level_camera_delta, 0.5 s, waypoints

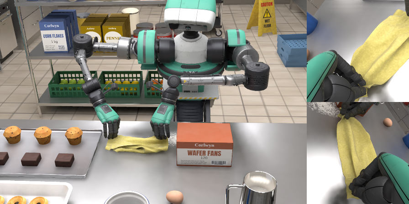R -193 857 1286, 4 100 -8, 65 -8 -75, 0, tips 12 43 124, 22 47 124, 3 48 126, -13 47 121, -28 49 109. L -6 831 1233, 2 100 5, 52 -6 85, 0, tips 14 -38 125, 20 -52 126, 4 -50 125, -12 -47 122, -28 -49 109. Camera 872, -2 48 88, 100 4 0

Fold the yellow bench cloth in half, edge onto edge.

R499503500501499500500t503513495i499496498m501494497r500500500l500500500 L499501498500500500500t502485495i499510497m500503499r500500500l500500500
